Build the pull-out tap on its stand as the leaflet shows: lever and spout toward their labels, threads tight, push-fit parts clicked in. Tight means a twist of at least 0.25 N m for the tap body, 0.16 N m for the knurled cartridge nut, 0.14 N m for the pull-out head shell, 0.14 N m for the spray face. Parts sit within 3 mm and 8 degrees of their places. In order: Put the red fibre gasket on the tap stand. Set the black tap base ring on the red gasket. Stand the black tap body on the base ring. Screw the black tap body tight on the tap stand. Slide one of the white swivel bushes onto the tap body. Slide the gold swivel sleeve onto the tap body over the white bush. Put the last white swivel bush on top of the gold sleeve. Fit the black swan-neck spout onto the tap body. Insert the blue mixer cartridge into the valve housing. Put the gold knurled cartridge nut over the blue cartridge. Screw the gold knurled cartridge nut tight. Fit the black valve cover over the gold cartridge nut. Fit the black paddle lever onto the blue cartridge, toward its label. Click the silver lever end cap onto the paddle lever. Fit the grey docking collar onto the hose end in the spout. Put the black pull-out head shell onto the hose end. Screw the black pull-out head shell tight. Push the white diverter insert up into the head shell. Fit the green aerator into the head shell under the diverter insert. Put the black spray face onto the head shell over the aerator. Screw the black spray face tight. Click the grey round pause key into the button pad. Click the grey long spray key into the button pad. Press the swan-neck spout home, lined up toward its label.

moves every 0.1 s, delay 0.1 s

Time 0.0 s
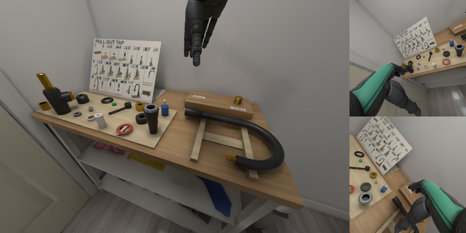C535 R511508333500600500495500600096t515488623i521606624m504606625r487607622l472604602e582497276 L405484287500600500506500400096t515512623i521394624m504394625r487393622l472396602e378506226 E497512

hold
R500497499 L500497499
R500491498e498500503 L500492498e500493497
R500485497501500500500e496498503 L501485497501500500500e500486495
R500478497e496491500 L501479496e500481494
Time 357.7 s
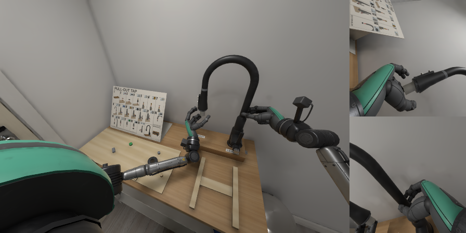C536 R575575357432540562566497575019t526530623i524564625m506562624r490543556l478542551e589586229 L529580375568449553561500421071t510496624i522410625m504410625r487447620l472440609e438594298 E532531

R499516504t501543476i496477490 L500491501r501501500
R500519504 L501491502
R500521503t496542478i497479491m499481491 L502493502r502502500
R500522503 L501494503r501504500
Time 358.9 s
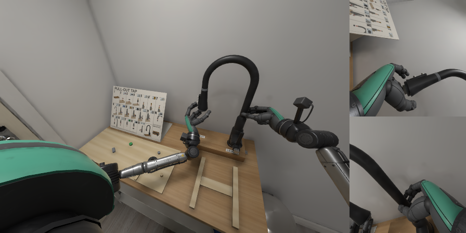C536 R575575357432539562566497575019t526529623i525563625m506562623r490543556l478542551e589586229 L529573374569451554561499421071t510496624i522410625m505410625r486447620l472440609e436593299 E532531

R499521503 L501483502
L501483502r501502500
L502483502
hold
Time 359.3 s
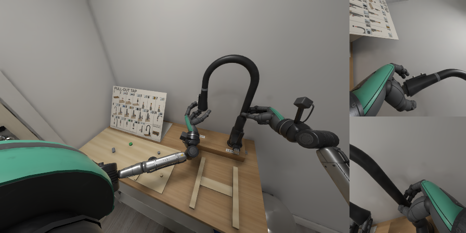C536 R575575356432538562566497575019t526529623i525563625m506562623r490543556l478542551e589586228 L528573374569452554561499421071t510496624i522410625m505410625r485446620l472440609e435592298 E532531

hold
hold
R499517503 L502490502r502502500
R499514503 L502496502
R499510503 L502501503
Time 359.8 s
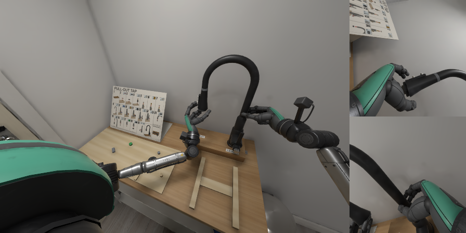C536 R575575356432539562566498575019t526529623i525563625m506562623r490543556l478542551e589586228 L528573374569451554561499421071t510496624i522410625m505410625r484446620l472440609e435593298 E532531

R499507503 L502507502
R499504503 L502510502
R499501503 L501512501
L501511501
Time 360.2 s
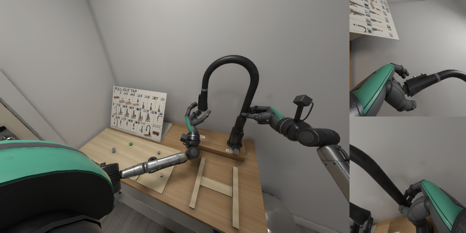C536 R575574357432541561566499575019t524529623i525563625m505562624r490543556l478542551e589586230 L529574375568448552561500421071t510496624i522410625m505410625r486447620l472440609e437593299 E532531

hold
L500504501m500499500
Li499499500
hold
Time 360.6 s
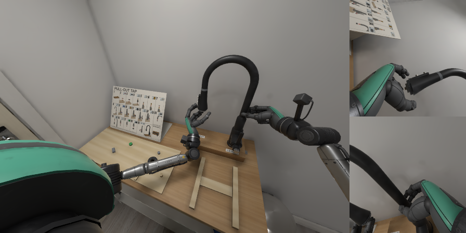C536 R575574357432541561566500575019t523529624i525563625m505562624r490543556l478542551e589585230 L529576374568448552561500421071t510496624i522410625m505410625r486448620l472440609e437593299 E532531

hold
hold
L499502502
hold
hold
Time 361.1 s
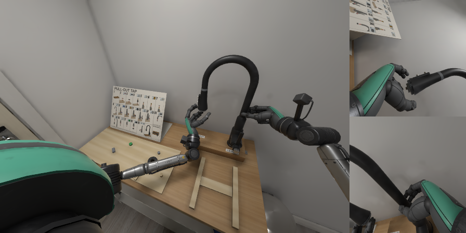C536 R575574357432541561566500575019t523529624i525563625m505563624r490543556l478542551e589585230 L528576375568449553561500421071t510496624i521409625m505409625r486448620l472440609e437593298 E532531

L500501501
hold
L498502499
L494504496
L490506493
Rt500542478m500481490 L487508491
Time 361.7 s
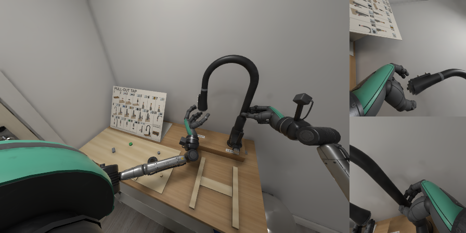C536 R575574357432541561566500575019t523529624i525563625m505563624r490543556l478542551e589585230 L527578373568449553561500421071t510496624i521409625m505409625r486448620l472440609e436593298 E532531

L487508491
L488508492t499501500
L491506494
hold
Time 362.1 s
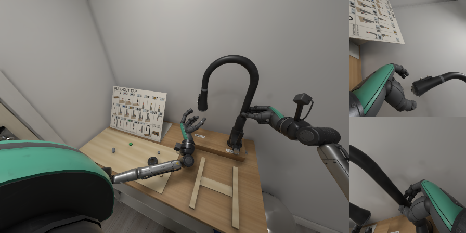C536 R575574357432541561566500575019t524529624i525563625m506562624r490543556l478542551e589585230 L521581369568449553561500421072t509497624i521409625m505409625r486448620l472440609e430593295 E532531

L499501500
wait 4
L500499501
hold
hold
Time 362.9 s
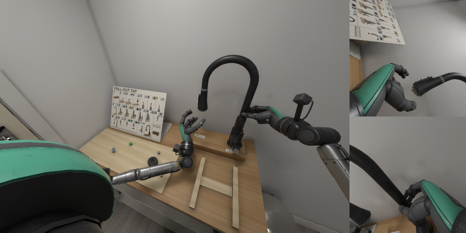C536 R575574357432541561566500575019t524529624i525563625m506562624r490543556l478542551e589585230 L521581369568449553561500421072t509497624i521409625m505409625r486448620l472440609e430593295 E532531

hold
Li500499500m499501500
Lt501503500i498496500m499513497r501503497l501501500
Lt503509500i496492500m500534482r504513483l504510494
Lt505512500i495488499m502540463r504515464l509522476
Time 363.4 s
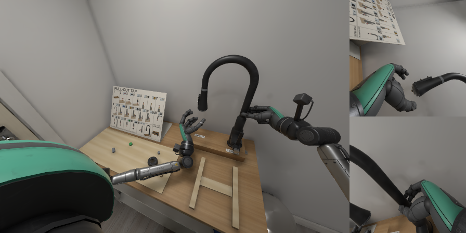C536 R575574357432541561566500575019t524529624i525563625m506562624r490543556l478542551e589585230 L521581369568449553561500421071t510499624i520406625m504419623r487450617l473442609e430593295 E532531

Lt505509500i496493499m502529456r503506459l507520460
Lt503507499i498495499m502512470r500499471l502507461
Lr499497485l499498477
Lm500501496r499498494l499497492
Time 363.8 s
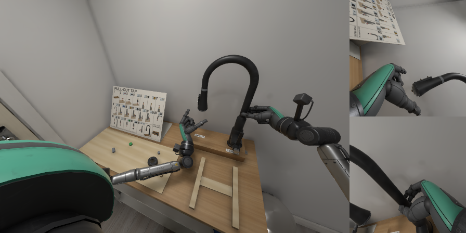C536 R575574357432541561566500575019t524529624i525563625m506562624r490543556l478542551e589585230 L521581369568449553561500421070t515511623i515395624m506456576r491461571l479463564e430593295 E532531

Lr500499496l500499497
Rt501542478m499481490 L495503501497500497500t500495501i500505501r500500498l500500499
L487507499491499493500t500489501i500511501
L479510498486498487500t500485501i500511500
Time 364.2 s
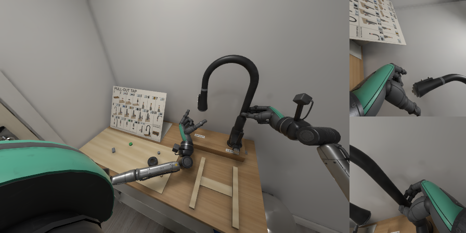C536 R575574357432541561566500575019t524529624i525563625m506562624r490543556l478542551e589585230 L520581369566448554561496421065t515509624i515401626m506457574r490460566l479461560e429593295 E532531

L475511499482497483500t500487500i500507499e488502489
L472512501478497478500t500488500i500508499e488501487
L468514501475496474500t500487500i500512500e487502484
L465515501474495470500t500487500i500512500
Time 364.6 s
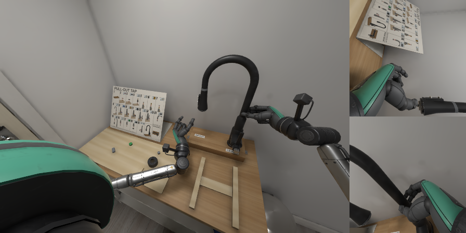C536 R575574357432541561566500575019t524529624i525563625m505562624r490543556l478542551e589585230 L506587369547451573556452432038t515490624i515416625m506457574r490460566l479461560e423594288 E532531

L463517501474494467500t500489500i500512500
L462516502474493464500t500499500i500501500
L461516501475492463500t501490498i501513498m500500499r500500499l500500499
L461515502477491462500t500501500i500502500m500499500r499500500l501500500
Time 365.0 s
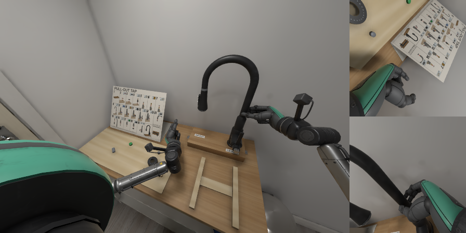C536 R575574357432541561566500575019t524529624i525563625m505562624r490543556l478542551e589585230 L491594369521463590530415458026t515481624i515425625m506457574r490460566l479461560e418594282 E532531

L461515502479490462500t500498500i499503500r499500500l501500500
L461514502481490461500t501490498i501510498m501500500r500500499e483496472
L460514502482489461500t503470491i504529490m500500497r500500497l500500498e486497468
L459514502484487460500t500501500i500499500m500500501r501500500l499500500
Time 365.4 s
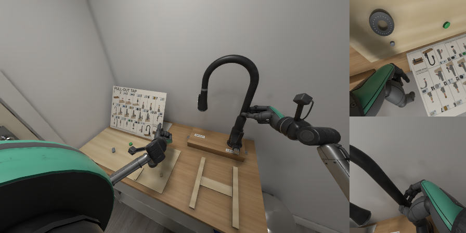C536 R575574357432541561566500575019t524529624i525563625m505562624r490543556l478542551e589585230 L474601370494487599481403486010t516472623i516437624m507456573r490460566l479461559e410592272 E532531

L458514503486485460500t499511503i498486504r500500501l500500501
L457514503487484460500t498515504m500500502e496499467
L457513502489484460500e499499468
L457512501491483461500e502500469
